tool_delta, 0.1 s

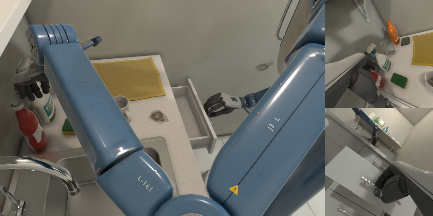R 299 951 891, -79 60 -14, -59 -80 -12, 6, tips 22 58 176, 30 85 179, 6 85 179, -18 86 173, -39 81 155. L -306 486 502, 0 100 0, 83 0 -56, 136, tips 21 15 175, 30 -148 177, 6 -149 178, -18 -150 173, -40 -147 146. Camera 989, 2 71 70, 100 -3 0

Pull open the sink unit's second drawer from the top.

R498468457500500501494t502523490i499482493m500491496r500496498l500500500 L500500500500500500500
